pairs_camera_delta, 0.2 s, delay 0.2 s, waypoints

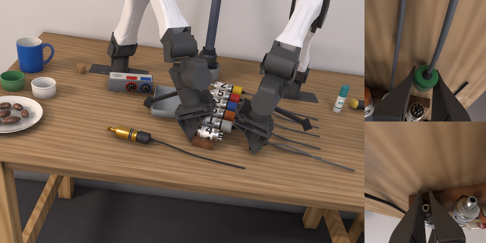R 21 35 1091, 36 85 39, 25 -49 83, 13. L 199 67 1072, -37 74 56, -18 54 -82, 31. Camera 637, 13 -83 -55

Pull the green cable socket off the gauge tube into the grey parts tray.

R: position x=+0 y=+0 z=+0 rotation rx=+0.3 ry=-0.3 rz=+0.3 grip=-5 | L: position x=+1 y=+0 z=+1 rotation rx=+0.1 ry=+0.3 rz=-0.4 grip=-5
